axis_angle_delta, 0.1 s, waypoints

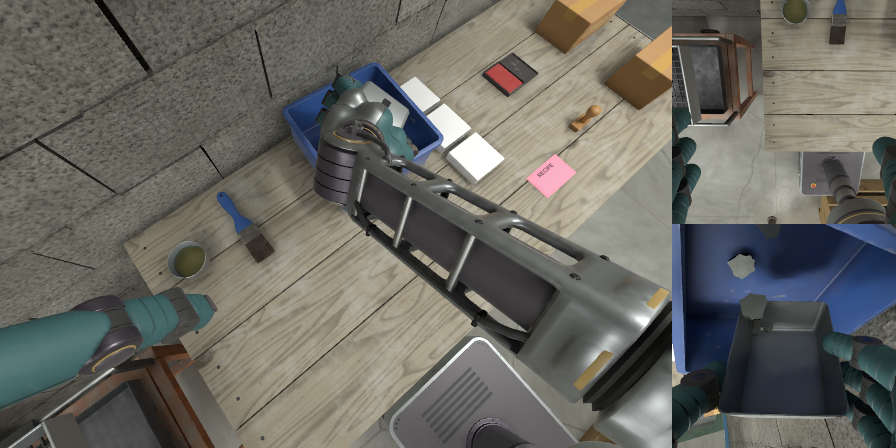R 992 -131 191, 44 -61 -67, 90 36 26, 122, tips 0 -76 232, 37 55 234, 0 73 235, -37 69 235. L 791 419 486, 0 0 -100, 0 -100 0, 202, tips 0 120 232, 37 -117 234, 0 -117 234, -37 -117 234. Camera 703 214 766, 24 -21 -95, -62 -78 2

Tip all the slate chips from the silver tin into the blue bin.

right position: -0.4 1.3 -0.2; rotation: -0.94 -0.31 0.14 7.4; gripper: 10.7; thumb: 0.0 2.0 -0.1; index: 0.0 0.0 0.0; middle: 0.0 -1.9 -0.1; ring: 0.0 -1.5 -0.1
left position: 0.0 0.0 0.0; rotation: 0.56 -0.81 -0.17 0.1
